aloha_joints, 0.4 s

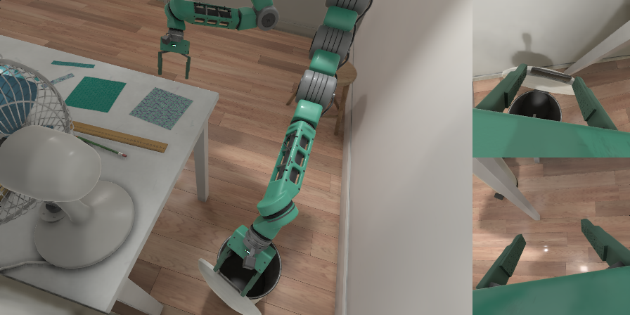R joints 40 -56 19 138 63 -104 144, 253 -288 653, 49 25 -84, 51 -86 4, 104. L joints 15 36 21 26 31 -52 167, 758 385 612, 66 -4 -75, -6 -100 0, 84. Torso joints 164. Base. Camera 897 423 1356, -52 -28 -81, -57 82 9
[0.258, 0.625, 0.365, 0.458, 0.532, -0.906, 2.922, 0.80, 0.693, -0.978, 0.329, 2.400, 1.103, -1.822, 2.509, 1.00, 0.164, 0.000, 0.000, 0.000]

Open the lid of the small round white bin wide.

[0.267, 0.487, 0.478, 0.546, 0.545, -0.983, 2.958, 1.00, 0.698, -0.981, 0.328, 2.403, 1.105, -1.825, 2.505, 1.00, 0.164, 0.000, 0.000, 0.000]
